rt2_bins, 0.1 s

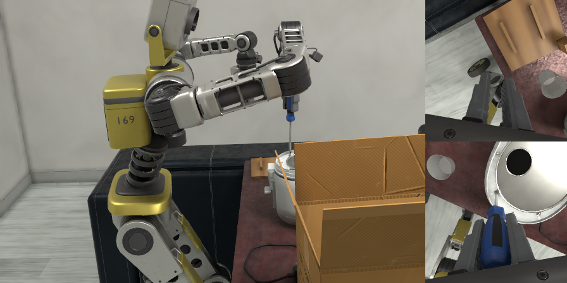R 381 42 322, -2 2 -100, 54 -84 -3, 24. L 290 390 243, -1 0 -100, 69 -73 0, 15. Base. Camera 128 -1618 817, 1 94 -33, 100 -4 -7

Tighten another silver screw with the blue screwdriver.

0 126 131 128 123 125 124 255 128 128 128 128 128 128 221 128 128 128
